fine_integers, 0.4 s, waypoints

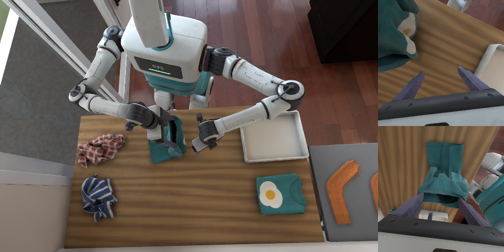R 363 112 1028, -12 30 -95, -92 -38 0, 112. L 365 277 943, 0 0 -100, -76 65 0, 110. Base. Camera 563 316 1899, -27 -15 -95, -30 95 -7
36313,11189,102814,-24399,16291,4026,11216,36468,27747,94261,-13086,28550,76,11004,0,0,0

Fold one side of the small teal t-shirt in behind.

35010,13878,101250,-24400,16043,4313,11268,36458,27747,94250,-13087,28551,64,11003,-2,2,-3
